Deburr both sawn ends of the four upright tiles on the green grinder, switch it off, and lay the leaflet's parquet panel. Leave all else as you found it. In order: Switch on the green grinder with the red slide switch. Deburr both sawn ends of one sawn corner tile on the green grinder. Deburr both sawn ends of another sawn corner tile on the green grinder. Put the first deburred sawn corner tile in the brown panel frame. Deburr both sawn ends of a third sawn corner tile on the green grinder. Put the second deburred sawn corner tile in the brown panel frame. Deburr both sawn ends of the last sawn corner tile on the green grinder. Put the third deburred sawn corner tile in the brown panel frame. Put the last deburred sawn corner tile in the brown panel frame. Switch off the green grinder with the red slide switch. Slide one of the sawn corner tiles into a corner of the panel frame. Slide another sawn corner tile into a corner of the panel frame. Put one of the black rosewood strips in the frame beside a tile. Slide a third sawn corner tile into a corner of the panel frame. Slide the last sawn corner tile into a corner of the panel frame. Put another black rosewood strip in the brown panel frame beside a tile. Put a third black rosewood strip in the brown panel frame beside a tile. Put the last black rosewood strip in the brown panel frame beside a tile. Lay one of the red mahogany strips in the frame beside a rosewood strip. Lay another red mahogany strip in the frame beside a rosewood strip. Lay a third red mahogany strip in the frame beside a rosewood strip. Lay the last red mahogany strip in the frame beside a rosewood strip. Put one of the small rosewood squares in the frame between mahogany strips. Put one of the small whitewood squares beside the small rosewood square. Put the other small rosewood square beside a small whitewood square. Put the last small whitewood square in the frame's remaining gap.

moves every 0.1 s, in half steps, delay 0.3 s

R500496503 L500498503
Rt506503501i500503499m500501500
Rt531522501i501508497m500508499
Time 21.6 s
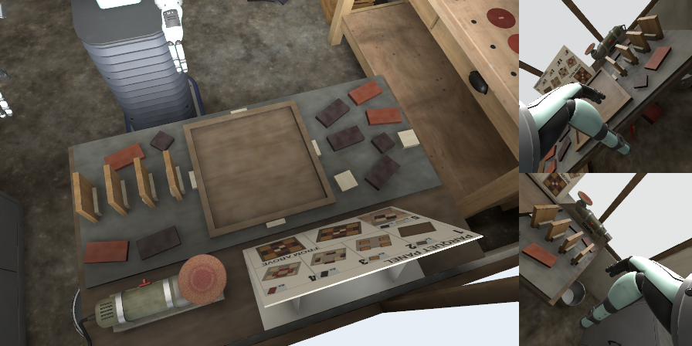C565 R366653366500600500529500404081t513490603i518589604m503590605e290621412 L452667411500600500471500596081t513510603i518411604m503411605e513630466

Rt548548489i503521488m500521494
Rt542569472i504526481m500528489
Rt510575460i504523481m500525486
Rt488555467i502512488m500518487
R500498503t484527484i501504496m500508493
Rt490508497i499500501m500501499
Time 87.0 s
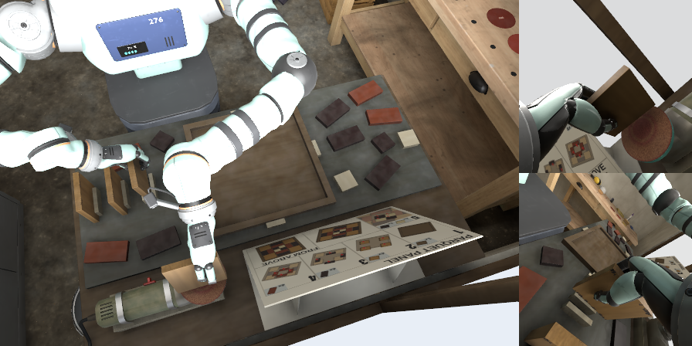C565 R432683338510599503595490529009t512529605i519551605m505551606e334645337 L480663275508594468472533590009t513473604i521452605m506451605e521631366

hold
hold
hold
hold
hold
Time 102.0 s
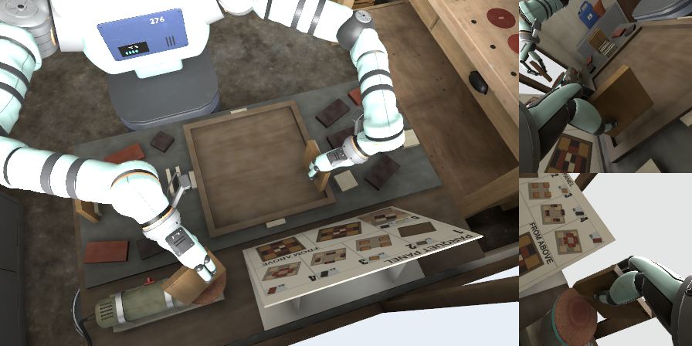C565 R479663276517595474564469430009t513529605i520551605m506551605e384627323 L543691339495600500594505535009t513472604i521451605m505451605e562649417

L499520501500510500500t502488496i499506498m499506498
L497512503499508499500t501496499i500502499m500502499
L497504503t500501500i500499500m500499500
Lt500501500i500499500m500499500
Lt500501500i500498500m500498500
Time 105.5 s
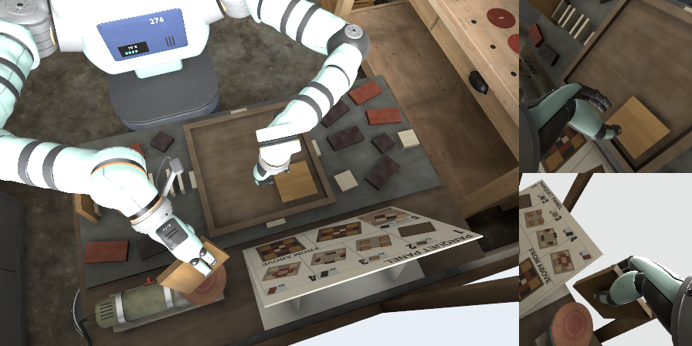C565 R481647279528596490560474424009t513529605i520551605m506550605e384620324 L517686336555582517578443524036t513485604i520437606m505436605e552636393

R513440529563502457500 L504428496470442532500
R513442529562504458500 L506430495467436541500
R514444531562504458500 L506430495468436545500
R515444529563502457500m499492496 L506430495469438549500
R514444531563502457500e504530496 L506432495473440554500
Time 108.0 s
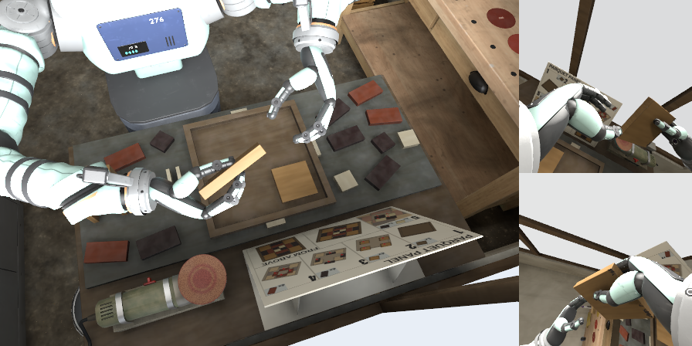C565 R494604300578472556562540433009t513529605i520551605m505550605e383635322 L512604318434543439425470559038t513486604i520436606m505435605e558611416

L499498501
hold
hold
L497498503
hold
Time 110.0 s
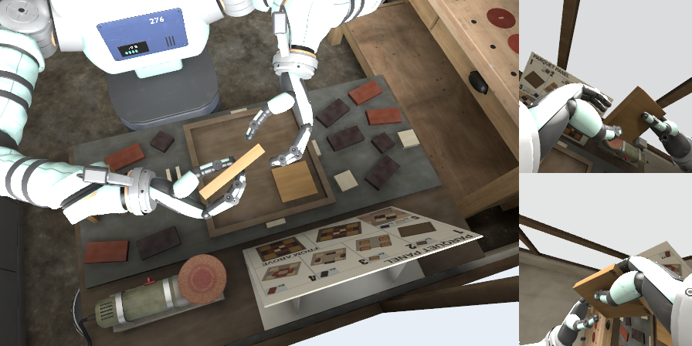C565 R494604300578472556562540433009t512529605i520551605m505551606e383635322 L504609311430539439428468562038t513486604i520436606m505435605e557614408

L485502495t500496500i500506500m500504500
Lt500496500i500506500m500504500
Rt503517494 L497498503t500496500i500506500m500504500
Lt500496500i500506500m500504500
Lt500496500i500506499m500504500
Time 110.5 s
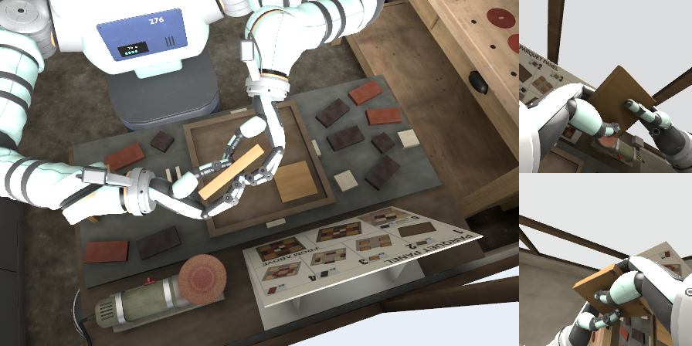C565 R494604300578472556562540433009t512529605i520551605m505551606e383635322 L495613305431539439428468562024t513479604i520444606m505441605e553615400

Lt499500500i500507499m500504500
L499496501t500501500i500502500m500504501
Lm500504500
Lm500505500
Lm500506500
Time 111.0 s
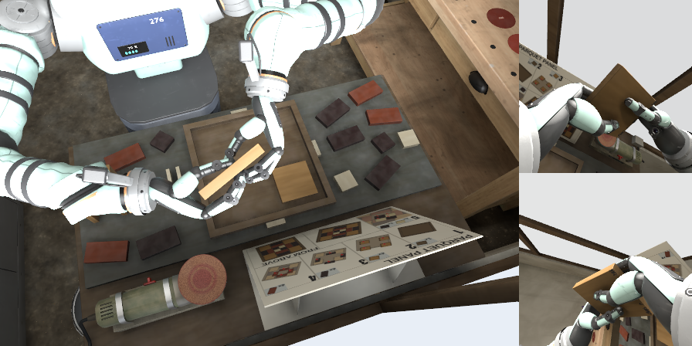C565 R494604300578472556562540433009t512529605i520551605m505551606e383635322 L495613305431538439428468562014t513476605i521452606m505447605e553615399

Lm500505500
hold
Lt500491498i499505498m500502498
Rt502513496i499495498m500493497 Lt501484496i498508497m499505497
Rt500504499i500498499m500498499 Lt501480494i498509497m499507496
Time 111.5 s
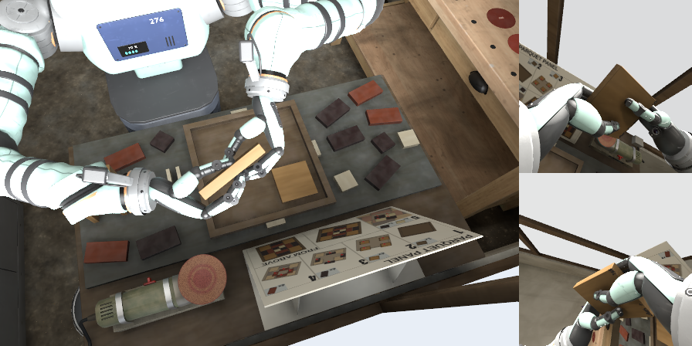C565 R494604300578472556562540433009t513529605i520551605m505551605e383635322 L495613305431538439428468562012t513478605i521452606m505453606e553615399

Rt500499500i500501500m500501500 Li498509497
Rt500499500i500501500m500501500 Lm500508496
Rt500498500i500502500m500502500 Li498510496
Rt500498500i500503500m500502500
Rt500493499i500506500m500505499
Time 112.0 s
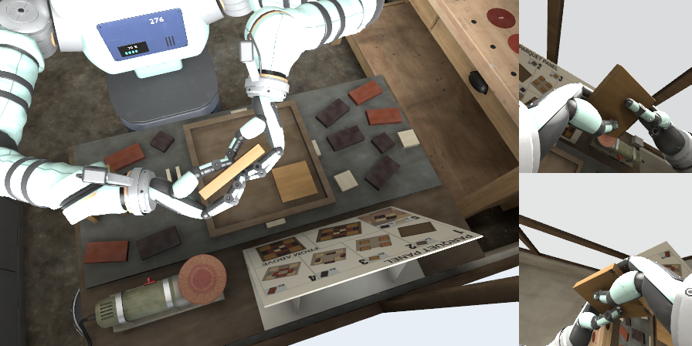C565 R494604300578472556562540433012t512528605i520552605m505552606e383635322 L495613305431538439428468562009t512475605i520453606m505454605e553615399

Rt501487499i500511501m500510500
Ri500509500m500509500
Rt500494500i500505500
hold
hold
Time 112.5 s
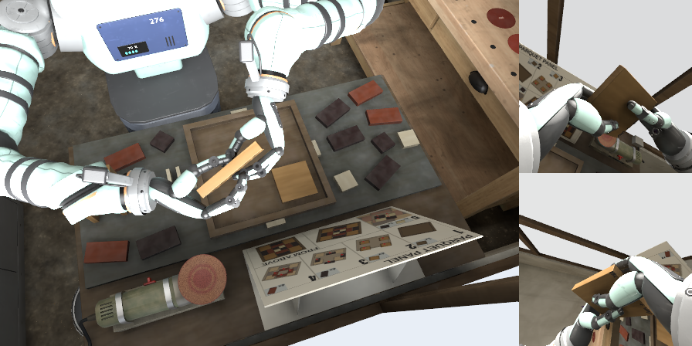C565 R494604300578472556562540433025t513521605i520559605m505558605e383635322 L495613305431538439428468562009t512475605i521454605m506454605e553615399

Lt503482494i497508497
hold
R493498501
R474506486
R451514469
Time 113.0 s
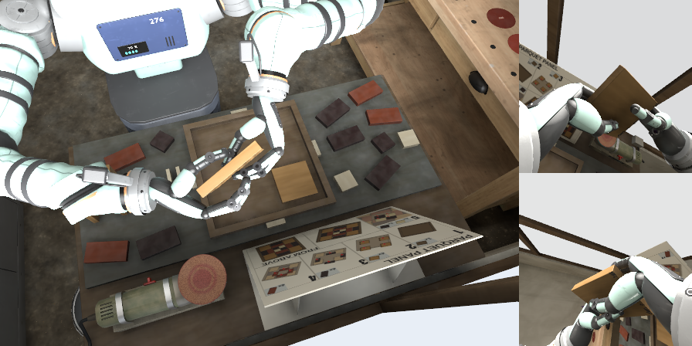C565 R494604300578472556562540433036t513515605i520563605m505564605e383635322 L495613305431538439428468562009t512475605i521454606m506454605e553615399

R432520457
R423522450
R434518457
R453514472e491526502
R475506487e501520501
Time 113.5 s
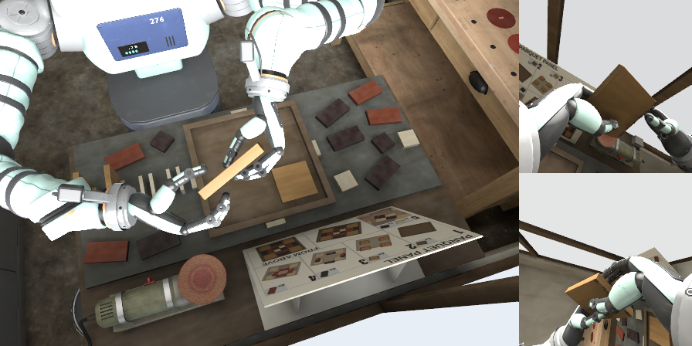C565 R483608292578472556562540433036t513515605i520563605m505564605e375641322 L495613305431538439428468562009t513475605i520454606m506454605e553615399

hold
hold
hold
hold
hold
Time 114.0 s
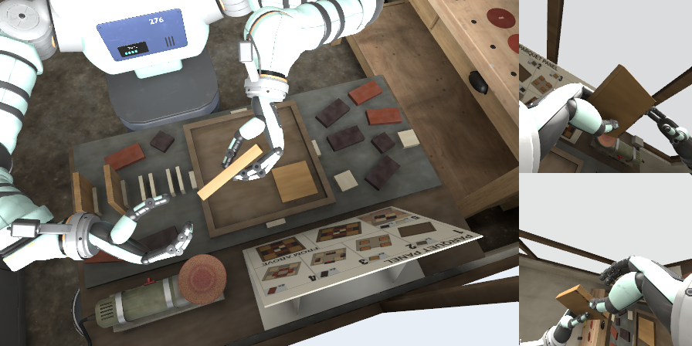C565 R474611286578472556562540433036t513515605i520563605m505564605e374644322 L495613305431538439428468562009t513475605i520454606m506454605e553615399

hold
R500496503
hold
hold
hold
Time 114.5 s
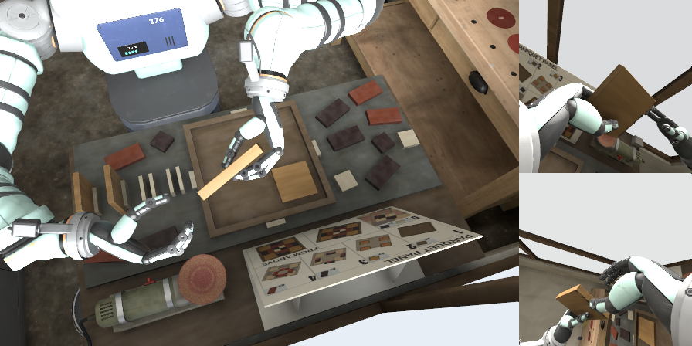C565 R474611286578472556562540433036t513515605i520563605m505564605e374644322 L494613305431538439428468562009t513475605i520454606m506454605e553615399

R497498505497500500500
R488506511487500501500
R472522520467498505500e476512503
R451542533444494512500e453512507
R432564547424488517500e431516513
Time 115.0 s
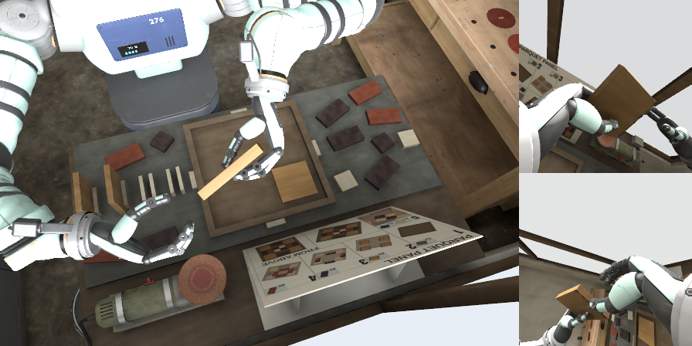C565 R474611286578473556563540433036t513515605i520563605m505564605e374644322 L495613305431538439428468562009t513475605i520454606m506454605e553615399

R417586563405480520500e415518522
R405608577392470527500e405516532
R397620586385460530500e401510540
R393628593385448533500e404502548
R391626597392438535500e411490553
